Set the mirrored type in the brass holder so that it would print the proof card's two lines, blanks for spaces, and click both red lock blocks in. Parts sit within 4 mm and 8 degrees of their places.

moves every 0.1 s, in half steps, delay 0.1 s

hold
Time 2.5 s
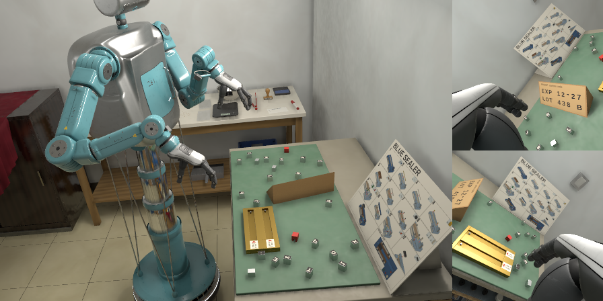C529 R463664502500600500596500472096t515488623i521606624m504606625e368629501 L496643597500600500404500528096t515512623i521394624m504394625e450646648

Le507498506
Le517496514
hold
hold
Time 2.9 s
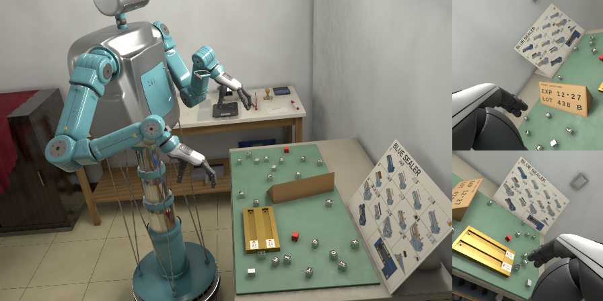C529 R463664502500600500596500472096t515488623i521606624m504606625e368629501 L496643597500600500404500528096t515512623i521394624m504394625e452646650

hold
B500499500
B503494502
B507485504
B512475506
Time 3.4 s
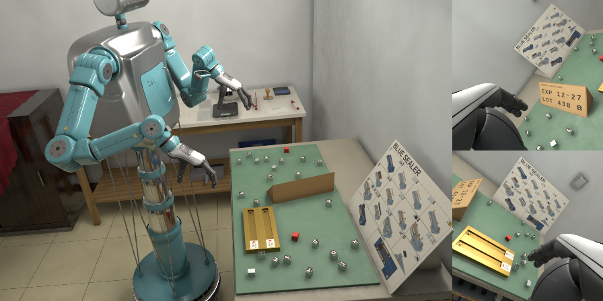C529 R463664501500600500596500473096t515488623i521606624m504606625e369629500 L497642596500600500404500527096t515512623i521394624m504394625e452646649

B516466508
B520458511
B523452513
B525448514
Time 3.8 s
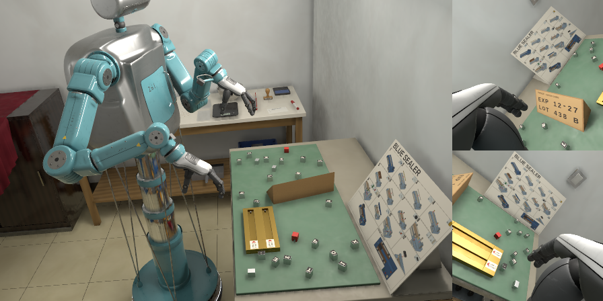C529 R470664485500600500597500475096t515488623i521606624m504606625e374629484 L500643581500600500403500525096t515512623i521394624m504394625e454646635

B527445514
B528442514
B528442515
B528443515
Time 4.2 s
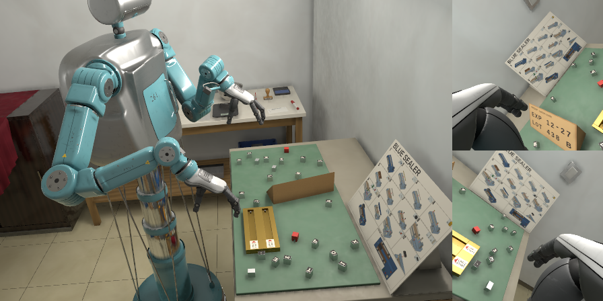C529 R481664460500600500598500480096t515488623i521606624m504606625e385629456 L507643557500600500402500520096t515512623i521394624m504394625e458646610

B527446514
B524450513
B521455512
B518461510
